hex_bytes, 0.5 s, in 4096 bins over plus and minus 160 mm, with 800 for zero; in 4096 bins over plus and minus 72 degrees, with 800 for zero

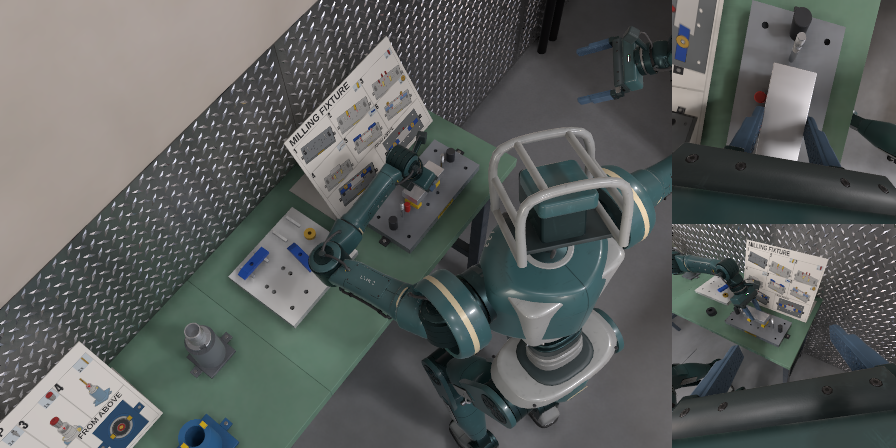R 407 1320 1080, -83 52 19, 10 -21 97, 110. L 42 1636 1025, 24 93 29, 77 0 -64, 50. Base. Camera 1721, -10 87 48, 99 11 0

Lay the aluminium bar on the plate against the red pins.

8008008008008008000007987F68EB800800800A53800800800
